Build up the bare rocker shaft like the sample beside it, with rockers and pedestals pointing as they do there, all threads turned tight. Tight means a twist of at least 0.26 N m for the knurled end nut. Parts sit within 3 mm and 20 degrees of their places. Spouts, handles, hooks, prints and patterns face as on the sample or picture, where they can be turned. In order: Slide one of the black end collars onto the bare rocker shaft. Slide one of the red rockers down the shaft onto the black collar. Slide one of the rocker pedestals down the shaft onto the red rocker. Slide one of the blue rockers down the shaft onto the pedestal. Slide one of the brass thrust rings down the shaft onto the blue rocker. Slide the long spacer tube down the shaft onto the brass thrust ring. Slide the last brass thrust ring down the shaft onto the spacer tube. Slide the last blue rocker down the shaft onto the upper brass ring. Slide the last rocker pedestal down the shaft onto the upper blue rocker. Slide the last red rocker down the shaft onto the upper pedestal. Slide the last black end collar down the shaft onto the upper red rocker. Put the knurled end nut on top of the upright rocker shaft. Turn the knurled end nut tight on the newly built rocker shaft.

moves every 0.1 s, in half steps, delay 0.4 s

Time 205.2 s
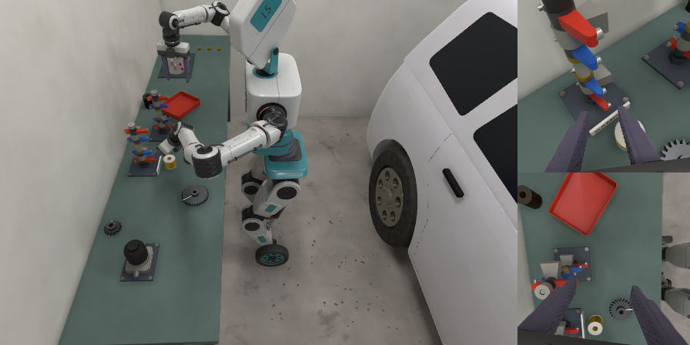C548 R413707576500600500599500484081e456654636 L395756506443577530546500589043e464680421

hold
hold
hold
hold
hold
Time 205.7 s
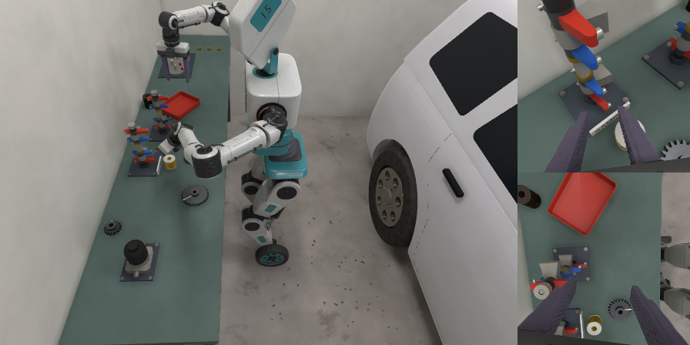C548 R413707576500600500599500484081e456654636 L395756506443577530546500589043e464680421

hold
hold
hold
hold
hold
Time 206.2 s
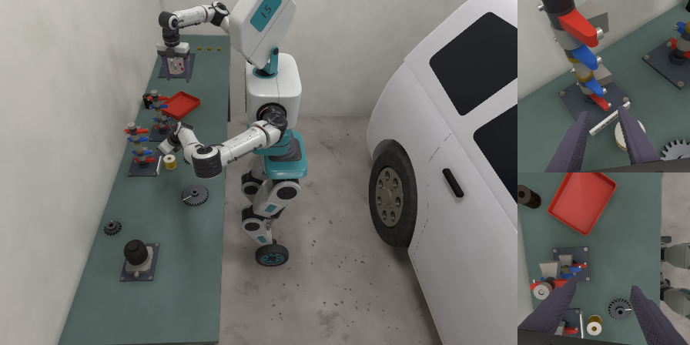C548 R413707576500600500599500484081e456654636 L395756506443577530546500589043e464680421

done
